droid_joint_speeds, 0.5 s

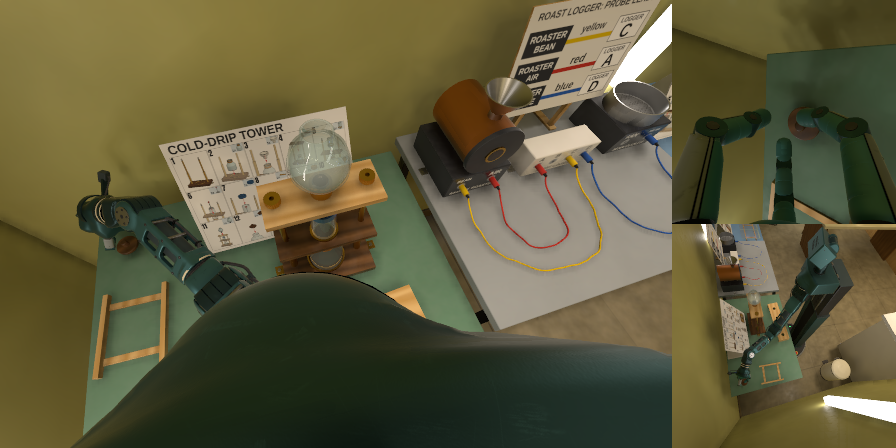R joints -36 34 65 44 -36 134, 559 447 804, 26 48 -84, -40 -74 -54, 32, tips 0 -25 152, 21 12 153, -21 12 153. Torso joints 584. Base. Camera 92 -15 1460, 46 -12 -88, -25 -97 0

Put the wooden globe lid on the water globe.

[-0.02, 0.00, -0.05, 0.07, 0.04, -0.09, 0.78, 0.000, 0.000, 0.000, 0.000, 0.000, 0.000, 0.000, 0.000, 0.000, 0.000, 0.000, 0.000, 0.000]
